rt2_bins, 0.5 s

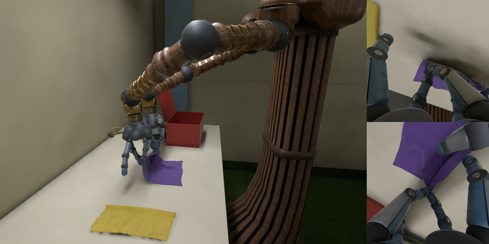R 614 163 86, -11 2 -99, 97 -21 -11, 0, tips 0 -8 180, 116 0 177, 0 10 179, -115 0 177. L 624 372 98, -16 6 -98, 91 -39 -17, 0, tips 0 12 183, 116 0 177, -7 1 178, -115 0 177. Base. Camera 373 1265 534, 8 -96 -27, -100 -9 2

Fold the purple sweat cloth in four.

0 153 128 105 129 137 128 255 128 128 128 128 128 128 128 128 128 128 128 128 157 127 102 135 142 128 255 128 128 128 128 128 128 128 128 128 128 128 128 128 128 128
